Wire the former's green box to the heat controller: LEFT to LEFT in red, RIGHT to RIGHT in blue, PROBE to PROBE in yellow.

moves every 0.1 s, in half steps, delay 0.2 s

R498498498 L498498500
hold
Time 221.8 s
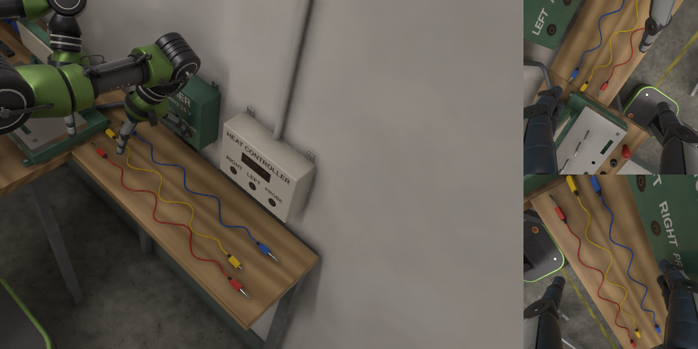C549 R466702443504599512589491544126t500425646i512574647m488574647e417624387 L429690453518598500475504403126t500575645i512426647m488426647e342629441

hold
R496498500
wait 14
R500498498t500501500i500499500m500499500 Lt500499500i500501500m500501500
R505498490500508496500t500509500i500491500m500491500 L498500498502494500500t500491500i500509500m500509500
R513496479500518494500t500512500i500488500m500488500 L498502500506486498500t500488500i500512500m500512500
R522496467502528492500t500511500i500489500m500489500 L500504500508478498500t500489500i500511500m500511500
R530496456501534490500t500510499i500490499m500490499 L502504500510474497500t500489500i500511500m500511500
R535498450503540488500t500511500i500489500m500489500 L504504498512470495500t500489500i500511500m500511500
R539498446505544486500t500511500i500489500m500489500 L504508498512468495500t500489500i500511500m500511500
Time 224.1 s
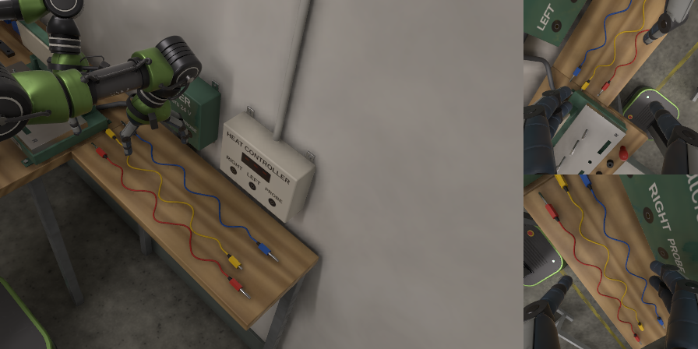C549 R469701440508599512593488535107t500437646i512561647m488561647e416626384 L430691453518598504483507402108t500563646i512438647m488438647e341629440

R541498446505546484500t500512500i500488500m500488500 L504508500514464493500t500489500i500511500m500511500
R541498444507546484500t500511498i500489497m500489497 L506508502514464493500t500489498i500511497m500511497
R541498444507546484500t500511493i500489492m500489492 L504508502514462491500t500489494i500511493m500511493
R541498444509546484500t500512487i500488486m500488486 L504508502513464489500t500488489i500512488m500512488
R541498444511546483500t500512486i500488487m500488487 L504508502515462489500t500488485i500512486m500512486
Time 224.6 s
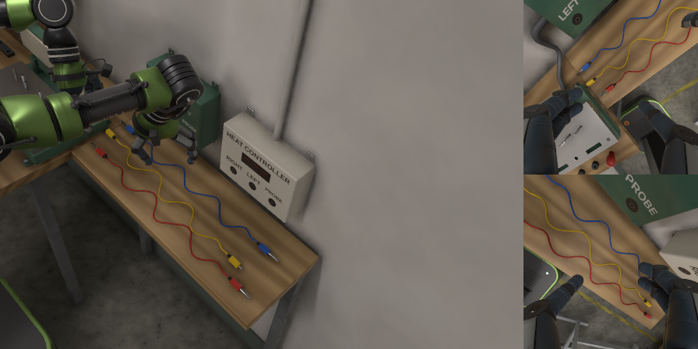C549 R478701429521597511597478505073t500454645i512544645m488544645e413631375 L431693453519597518507517402074t500546645i512455646m488455646e337632437

R541498444513546483500t500511490i500489491m500489491 L504508500515464487500t500489489i500511490m500511490
R541498444513546483500t500511495i500489496m500489496 L506508500515464487500t500489494i500511495m500511495
R541498444513546483500t500510498i500490498m500490498 L504510500513464485500t500490498i500510499m500510499
R543496444515544483500t500506499i500494499m500494499 L504508500513464485500t500494499i500505499m500505499
R543498444517544481500t500501500i500499500m500499500 L504510502513464483500
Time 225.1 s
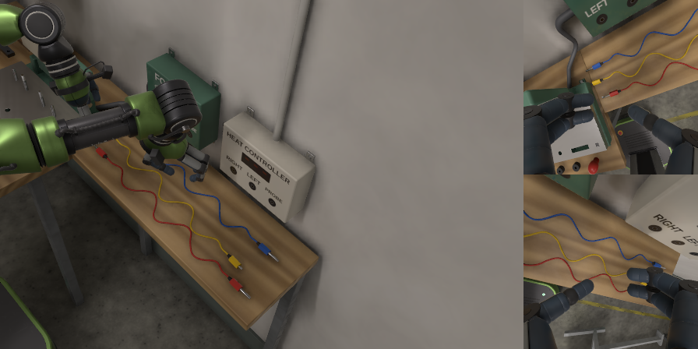C549 R487701418535593509590469471038t500472630i512526631m488526631e408635367 L433695454519593533534525409039t500529630i512473631m488473631e332635433

R541498444519542481500t500505498i500497499m500497499 L504508502515466483500t500495498i500504499m500504499
R541498444519542481500t500502500i500499500m500499500 L506508502515466481500t500498500i500502500m500502500
R541498444519542483500t500504498i500497499m500497499 L504508500515468481500t500495498i500503499m500503499
R543496444521542483500t500499500i500500501m500500501 L504510500515466481500t500501500i500500501m500500501
R541498444523542481500t500500501 L504510502515468479500t500500501
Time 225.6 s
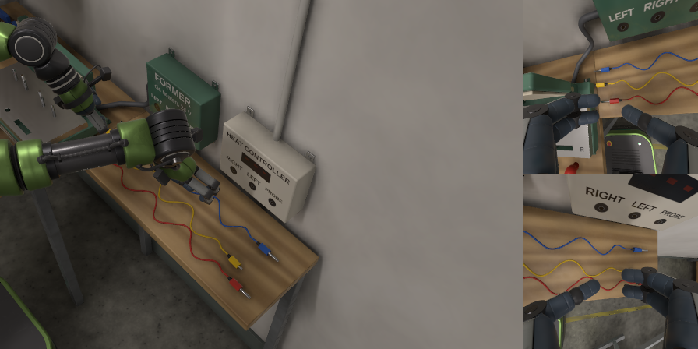C549 R497701406549587508573465441026t500478629i512521630m488521630e403638360 L434697455519586546558528424026t500522629i512479630m488479630e328636430

R541498444523540481500 L506510502515468479500i500500501m500500501
R541498444525540481500t500500501 L504510502515470479500
R541498444525538481500 L504508500513470477500
R541498446527536481500 L504508500513472477500
R541498448525534481500 L504508500513474477500
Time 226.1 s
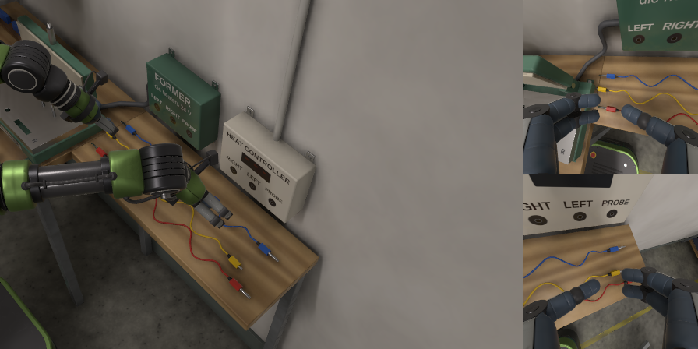C549 R507701395561579505548469418026t500478630i512521631m488521631e398639355 L436699455518578559578526442026t500522630i512479631m488479631e327637427

R535500450525532483500 L504506500511478479500
R532500456521528485500 L504506500509482482500
R524498467517522487500 L502504500509484486500
R519498475513516489500 L500504500507488490500
R509496486
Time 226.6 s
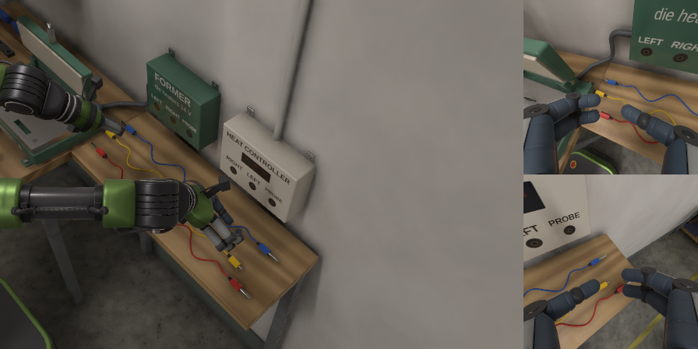C549 R515701384570571503524481405026t500478630i512521631m488521631e396640353 L437701456518571568589518458026t500522630i512479631m488479631e327637425

L498498502502496496500
R498498496502502498500 L498498500
hold
hold
hold
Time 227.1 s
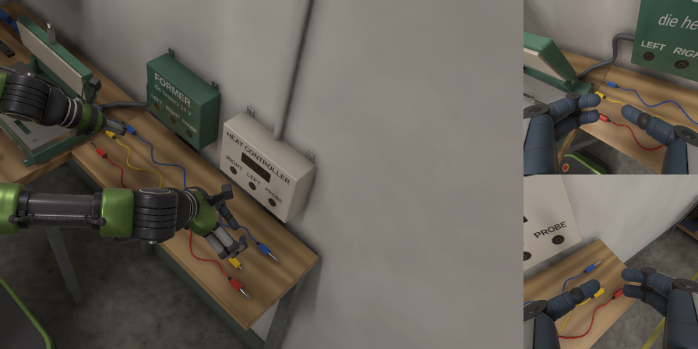C549 R517701382573568503518485403026t500478630i512521631m488521631e396640352 L438701456517568571592515463026t500522630i512479631m488479631e328636424

hold
hold
R496494502 L494498500
hold
hold
R496496500
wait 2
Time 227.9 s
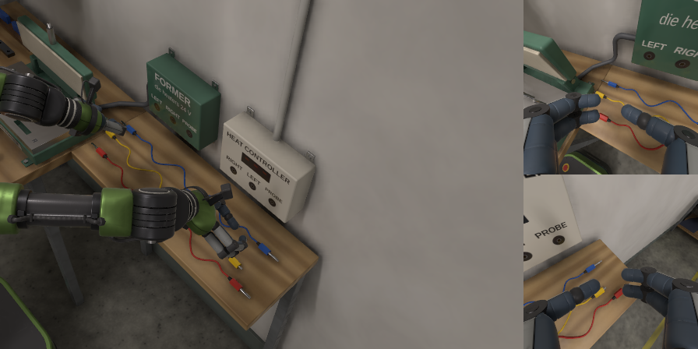C549 R517701382573568503518485403026t500478630i512521631m488521631e396640352 L437701456517568571592515463026t500522630i512479631m488479631e328637424

R496498500
R494498500 L496498502 B500499500
R492498502 L494498504 B500498500
R492498504 L490498507 B500496500
R490498507 L488498507 B500495500
R488498509 L486498509 B500494500
R485498511 L485498511 B500493500
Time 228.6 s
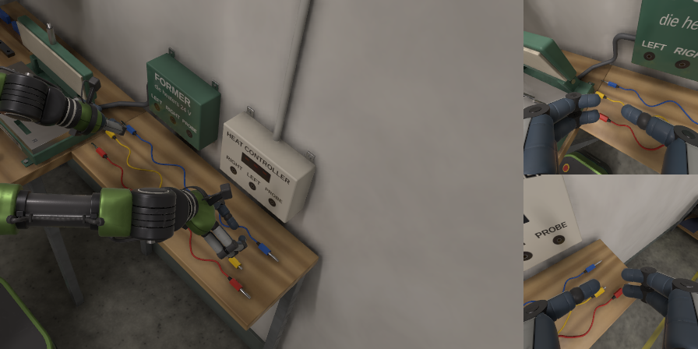C549 R517700382573568503518485403026t500478630i512521631m488521631e396640351 L437701456517568571592515463026t500522630i512479631m488479631e328637424

R481498515 L483498513 B500491500
R479498517 L481498515 B500490500
R479498517 L479498517 B500490500
R479498519 L477500519 B500489500
R475498521 L475500521 B500488500
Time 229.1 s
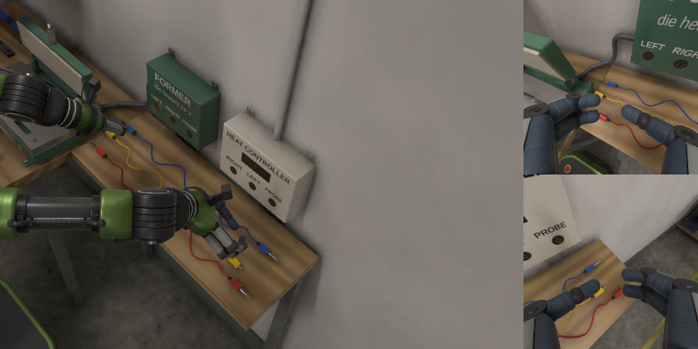C549 R517701382573568503518485403026t500478630i512521631m488521631e396641349 L438701455517568571592515463026t500522630i512479631m488479631e328638422

R473498523 L473498523 B500486500
R473498523 L473498523 B500486500
R471498524 L471498524 B500485500
R469498526 L469500526 B500485500
R467498528 L467498528 B500484500
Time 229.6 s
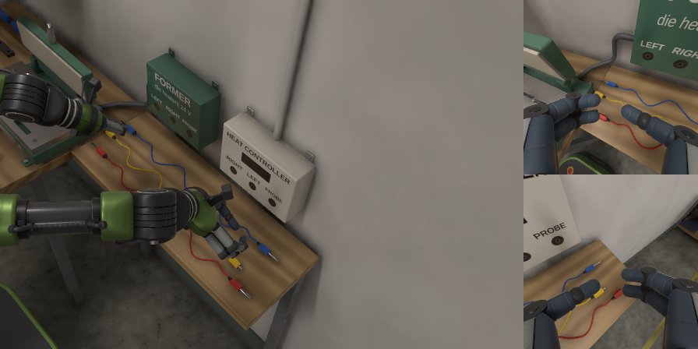C549 R518700382573568503518485403026t500478630i512521631m488521631e397641344 L438701455517568571592515463026t500522630i512479631m488479631e328639418

R467496528 L465500530 B500483500
R465498530 L465498530 B500482500
R465498530 L465498530 B500482500
R465498530 L465498530 B500483500
R465498530 L465498530 B500482499
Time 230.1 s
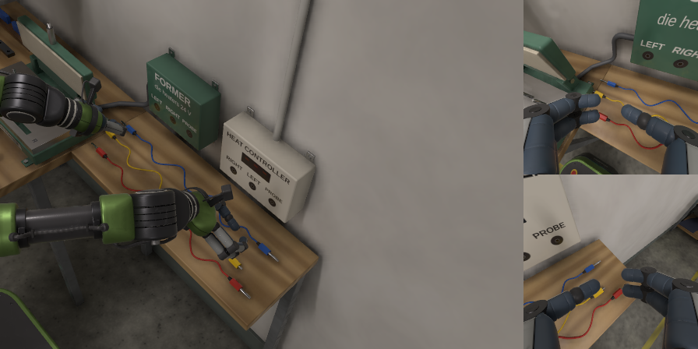C549 R517700381573568503518485403026t500478630i512521631m488521631e399642338 L438701455517568571592515463026t500522630i512479631m488479631e328640413

R463498530 L464500532 B500482499
R466498532 L465498530 B500482500
R465498530 L465498530 B501482500
R466498532 L465498530 B501482500
R465498530 L466498532 B500483500
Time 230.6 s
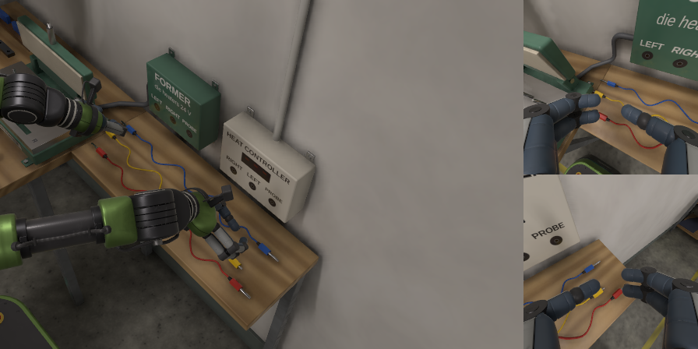C549 R518701381573568503518485403026t500478630i512521631m488521631e401642331 L438701455517568571592515463026t500522630i512479631m488479631e329641407

R467498530 L465500530 B500483500
R465498528 L465498528 B500483500
R467498526 L467498526 B500484500
R469498526 L469500526 B500485500
R469498526 L471498526 B500485500
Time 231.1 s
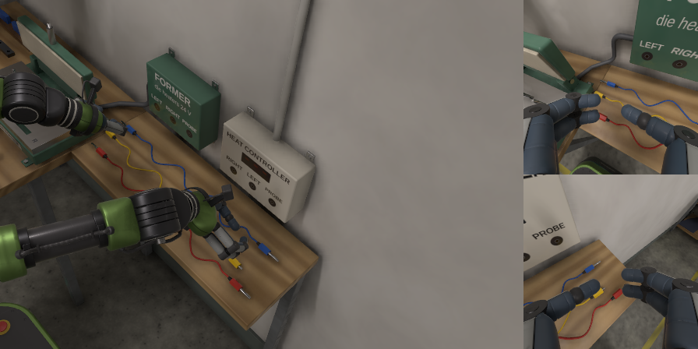C549 R518701381573568503518485403026t500478630i512521631m488521631e405642324 L438701455518568571592515463026t500522630i512479631m488479631e330642401

R471498526 L471500526 B500485500
R473498523 L473500523 B500486500
R475498521 L475498521 B500487500
R475498519 L477498521 B500489500
R477498519 L477498519 B500490500
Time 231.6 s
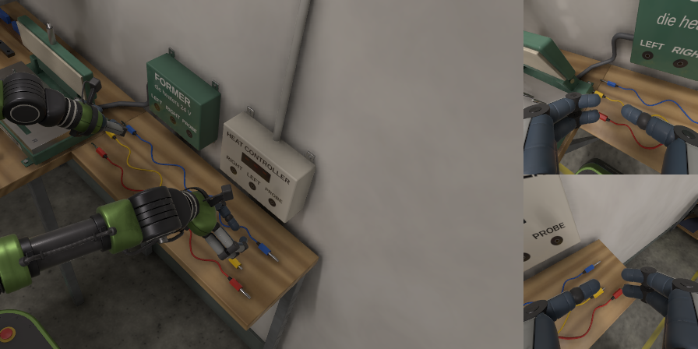C549 R518700381573568503518485403026t500478630i512521631m488521631e408642317 L438701455517568571592515463026t500522630i512479631m488479631e332642395

R479498517 L479500517 B500491500
R483498517 L479500515 B500491500
R485498513 L483498513 B500492500
R487498511 L487498511 B500494500
R488498507 L490498509 B500495500
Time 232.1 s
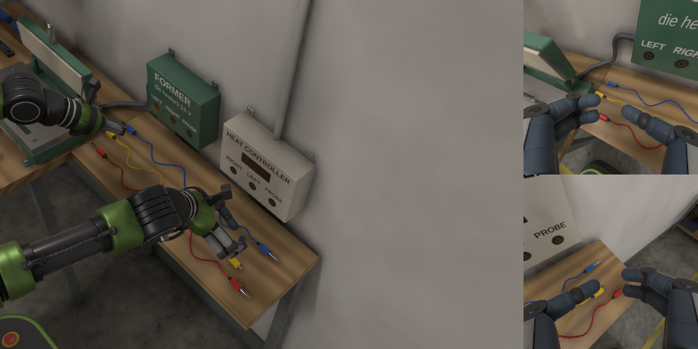C549 R517700381573568503518485403026t500478630i512521631m488521631e411642313 L437701456517568571592515463026t500522630i512479631m488479631e333642390

R490498507 L490500507 B500496500
R492498506 L492498504
hold
hold
L496500500
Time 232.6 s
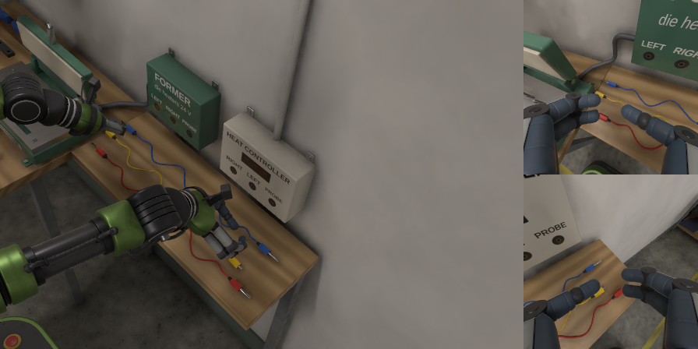C549 R517700382573568503518485403026t500478630i512521631m488521631e413642311 L437701456517568571592515463026t500522630i512479631m488479631e334642388

hold
hold
hold
hold
hold
Re500508500 Le500508500
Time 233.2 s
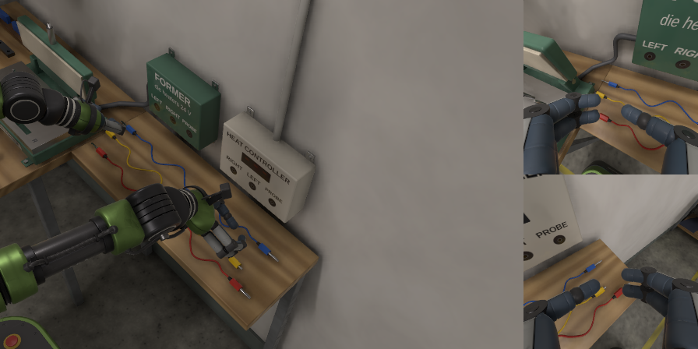C549 R517700382573568503518485403026t500478630i512521631m488521631e413642311 L437701456517568571592515463026t500522630i512479631m488479631e334642388

Re498514498 L498496500e498514500
Re498522498 Le496522498
R498496498e496526498 Le496526498
Re496532498 Le496532498
Re496538496 Le496538498
Re498542498 Le496542498
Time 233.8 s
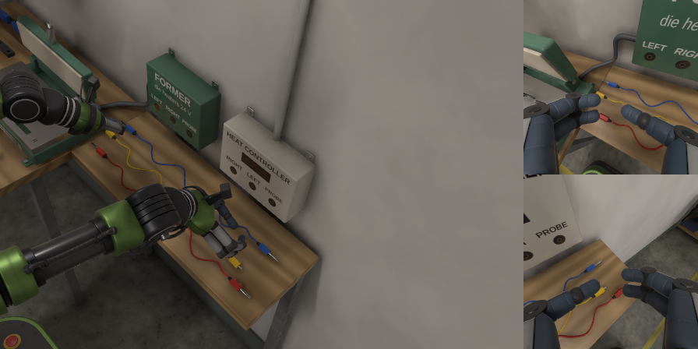C549 R517700382573568503518485403026t500478630i512521631m488521631e412645310 L437700456518568571592515463026t500522630i512479631m488479631e333645388

Re498546498 Le496546498
Re498550498 Le498550498
Re498554500 Le498554500
Re500556500 Le500556500
Re502556502 Le502556500
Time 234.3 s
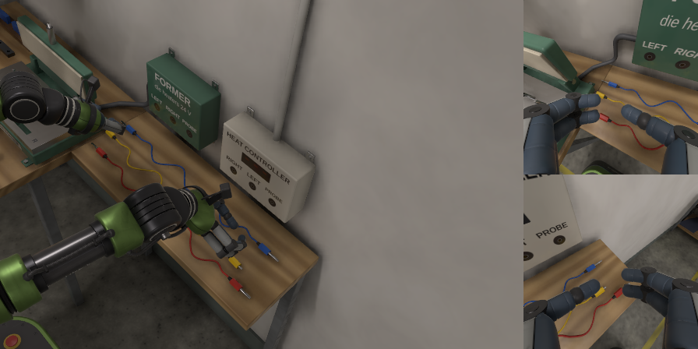C549 R517700382573568503518485403026t500478630i512521631m488521631e411653310 L437700456518568571592515463026t500522630i512479631m488479631e332653387

Re502556502 Le502556502
Re504556504 Le504556502
Re504556504 Le506556502
Re506556506 Le506556504
Re508556506 Le508556504
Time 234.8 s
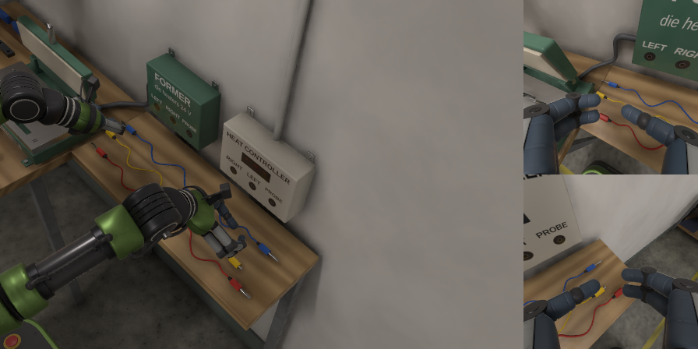C549 R517700382573568503518485403026t500478630i512521631m488521631e411665310 L437700456518568571592515463026t500522630i512479631m488479631e332665387

Re508556508 Le510556503
Re510556507 Le510556505
Re510554507 L498500498e512554505
Re510548507 Le510548505
Re510540507 Le510540505
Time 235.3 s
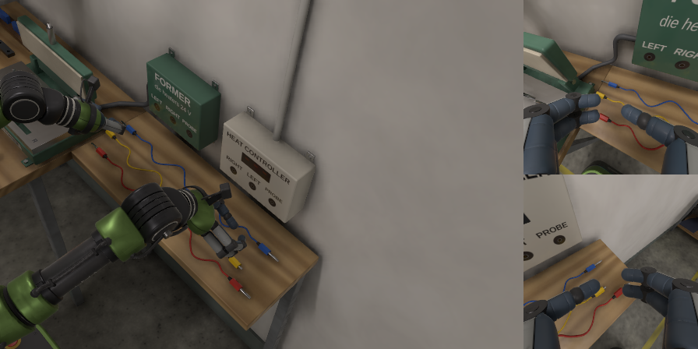C549 R517700382573568503518485403026t500478630i512521631m488521631e412676311 L437700456518568571592515463026t500522630i512479631m488479631e334676388

R498500500e508534508 Le510534505
Re508528506 Le510528503
hold
Re504516504 Le506516502
hold
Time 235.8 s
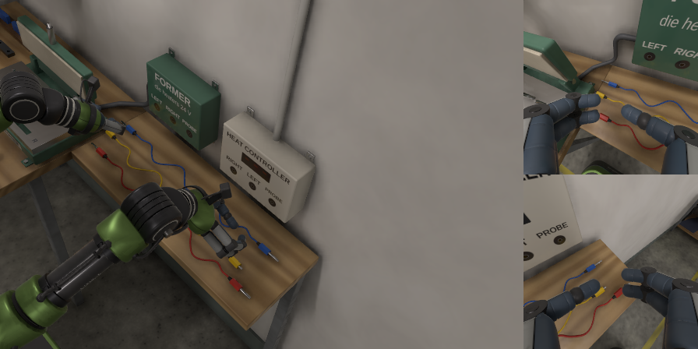C549 R517700382573568503518485403026t500478630i512521631m488521631e414685312 L437700456518568571592515463026t500522630i512479631m488479631e336685389

hold
hold
hold
R494510492496502500500 L498506498500492502500
R487520485494506500500 L496512494500484504500
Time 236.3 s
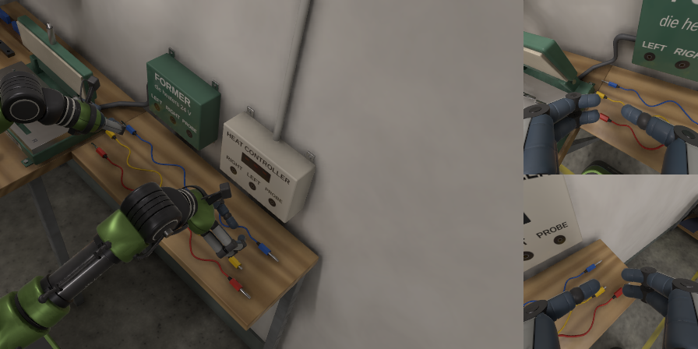C549 R517700382573568503518485403026t500478630i512521631m488521631e415687312 L437700456517568571592515463026t500522630i512479631m488479631e336687389

R481530477490508499500 L496518492500476506500
R477536473488510499500 L493522490500470508500
R477542473486512499500 L493526490499466510500
R479546475486512499500 L491528488499462510500
R483556479488512499500 L493532488499458510500
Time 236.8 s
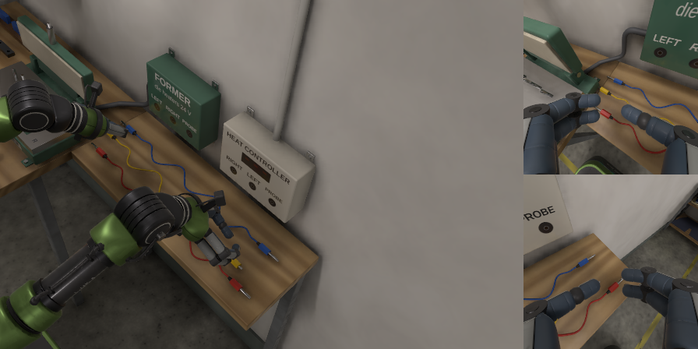C549 R514705378574568496513479403026t500478630i512521631m488521631e412687310 L436704455505569573595518476026t500522630i512479631m488479631e338687390

R487564485488510501500 L493534488501458510500
R493566490490508501500 L496546492501458512500
R498564496492506500500 L498560494499458512500
R500558500494504500500 L502574500499462510500
R502552502496504500500 L506580504498466508500
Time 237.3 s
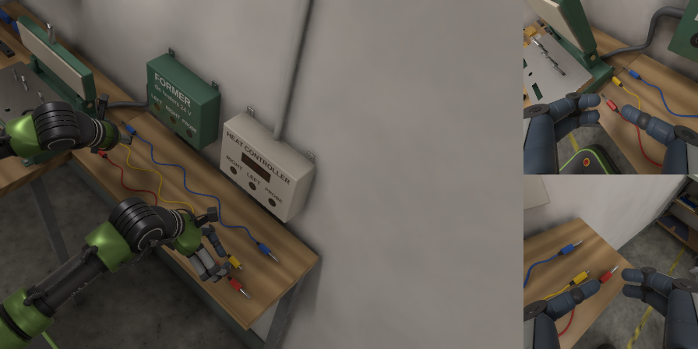C549 R512717375573567484506471405026t500478630i512521631m488521631e410686308 L434711453479568570596526504026t500522630i512479631m488479631e346686392

R502544504 L506572508500474506500
R502534504498502498500 L506558508500480504500
R502522504 L504538506
R500512502 L502524502500494502500
R500506502500500500500
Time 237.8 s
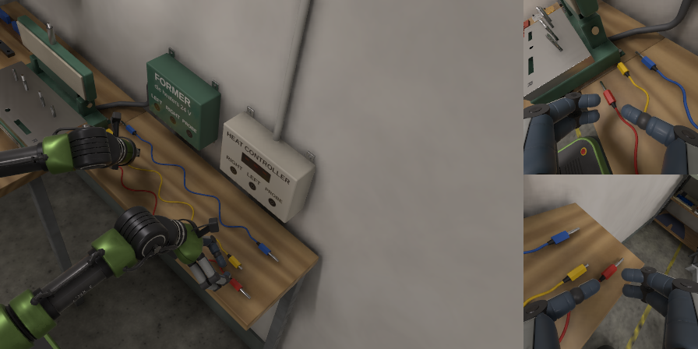C549 R512727375572566481504468405026t500478630i512521631m488521631e411687308 L435725454462567563592531523026t500522630i512479631m488479631e356684394

hold
L498500500
L498500500
hold
hold
R512504495 L491504510
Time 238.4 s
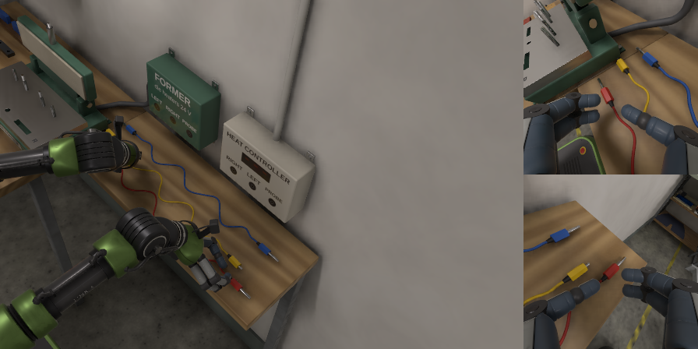C549 R513729376573566480503468405026t500478630i512521631m488521631e411687309 L436728454459567562591532525026t500522630i512479631m488479631e358684394

R526508491 L483510523
R535516488498502500500 L478518531498500498500
R537520486 L478522533
R528524491 L481526525
R518528493 L487528517
R506528496 L490526509
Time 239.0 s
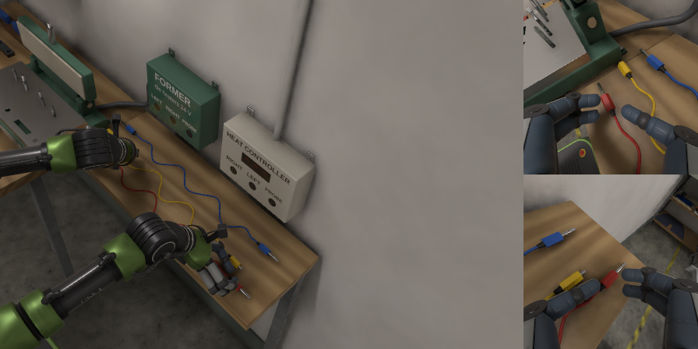C549 R517731374572566480503467406026t500478630i512521631m488521631e413687311 L433730458459567562591532525026t500522630i512479631m488479631e357684395

R502524498 L494522506
L496514502
Lt500501500
R498510496
Rt500497502
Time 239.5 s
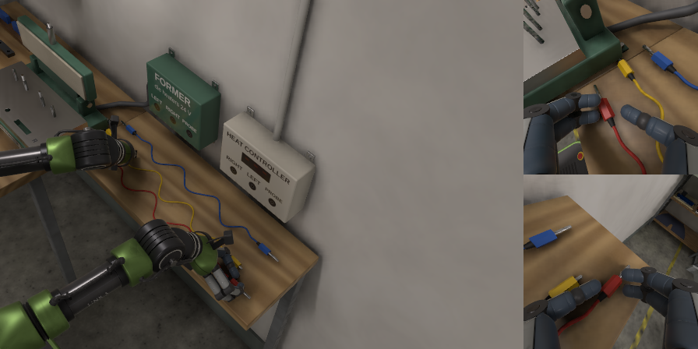C549 R520735374573565480503468405025t500480628i512521631m488521631e415687312 L431735461460568562592531525025t500521629i512479631m488479631e356684395

Lt500503502
Rt500495503
Rt500500503i500496500m500496500 Lt500499502i500504500m500504500
Rt500503502i500495500m500495500 Lt500497502i500505500m500505500
Ri500494500m500494500 Lt500496501i500505500m500505500
Rt500504501i500494500m500494500 Lt500496501i500505500m500505500
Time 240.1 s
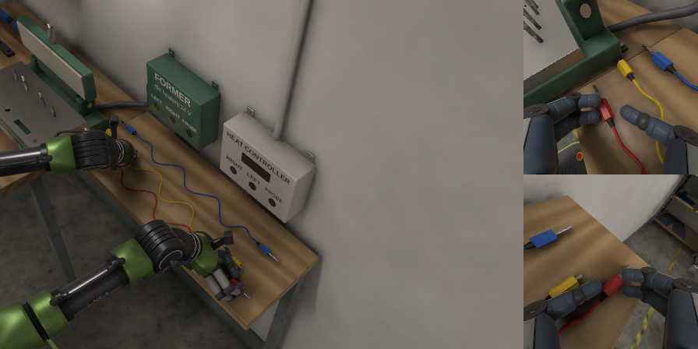C549 R520735374573566480503468405024t500480628i512521631m488521631e415687313 L432735461460568562592531525024t500520628i512479631m488479631e356684395

Rt500498501i500494499m500500499 Lt500496501i500505500m500505500
Ri500494500 Lt500496501i500505500m500505500
Ri500495500 Lt500501501i500505500m500501500
Ri500495500m500501500 Li500505499
Ri500495500 Li500505500
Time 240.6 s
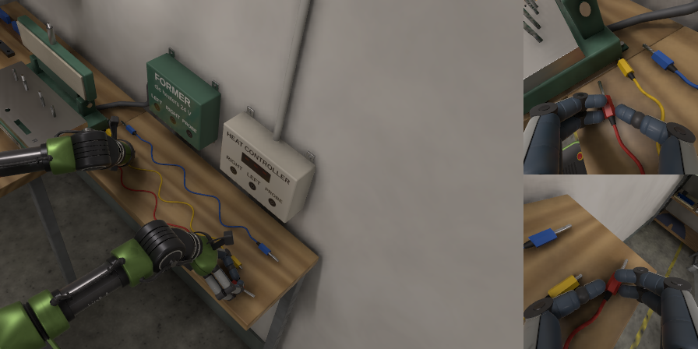C549 R520736374573566480503468405013t500485628i512513631m488516631e415687312 L431736461460568562592531525011t500514629i512487631m488485631e356684395

Ri500495500 Li500505500
Rt500505498i500496497m500495498 Lt500500501i500499500
Rt500513492i500491493m500488494 Lt500493496i500503497m500506497
Rt500519487i500486490m500483491 Lt500485490i500508494m500512493
Rt500515490 Lt500480484i500514490m500518489
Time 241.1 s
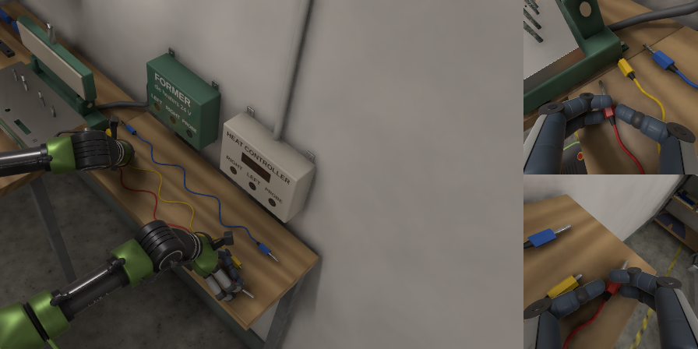C549 R520736374573566480503468405010t500485628i512505631m488517630e415687312 L431736461460568562592531525007t500514629i512493631m488486631e356684395

R496502498t500510495i500491496m500483492 L498500500t500485489i500512492
R496490498m500482491 L498484498t500488493i500509496m500520489
R496474496500498500500t500510496m500481491 L496466498500502500500
R496454496500492502500t500511494i500492495m500481489 L496446496500512500500t500489494i500506498
R496440498500484502500t500510495i500494496m500483490 L494436494498524500500t500491496i500504498m500518490
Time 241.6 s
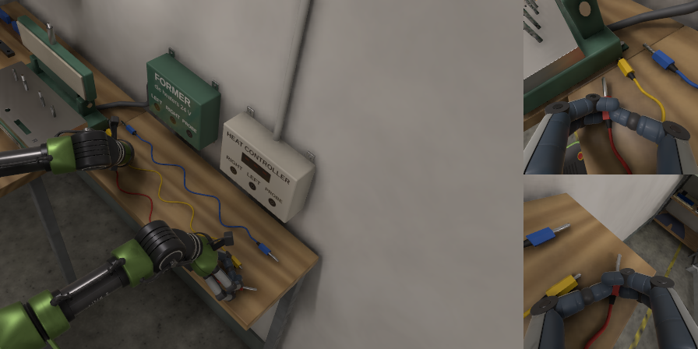C549 R520736373572566479503467406000t500493623i512498626m488515629e415687312 L431736461460568562592532525000t500507624i512501625m488485631e356684395

R494434502500476504500t500507498i500496498m500485492 L498432496496534500500t500494498i500501499m500515491
R493434510498468504500t500503501i500499500m500488494 L504434498496542500500t500497500i500499500m500512493
R491436520498464504500t500502501 L512440499496546500500
R491440528498460506500t500503500m500489493 L516446501496548500500t500496499
R492442534498460506500t500505498i500497498m500488492 L520448503494548500500t500495498i500502499m500513492
